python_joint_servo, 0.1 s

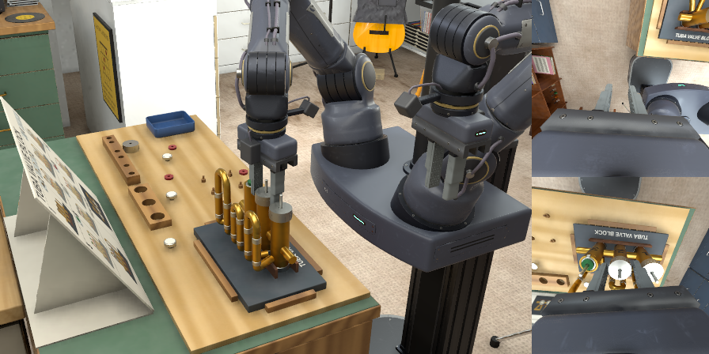R joints -31 50 23 77 -31 75 -129, 422 116 1010, 0 0 -100, -19 98 0, 46. L joints -27 -21 -31 106 -30 91 -3, 267 377 1125, 0 0 -100, 0 -100 0, 29. Torso joints 513. Base. Camera 856 996 1583, -39 -79 -48, -90 44 1
right.servo_j([-0.540, 0.868, 0.403, 1.339, -0.549, 1.312, -2.251])
right.gripper.move(0.046)
left.servo_j([-0.478, -0.358, -0.538, 1.846, -0.531, 1.594, -0.049])
left.gripper.move(0.029)
torso.move(0.513)
base.move(0.000, 0.000, 0.000)

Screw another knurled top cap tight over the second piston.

right.servo_j([-0.540, 0.867, 0.404, 1.342, -0.552, 1.312, -2.257])
right.gripper.move(0.031)
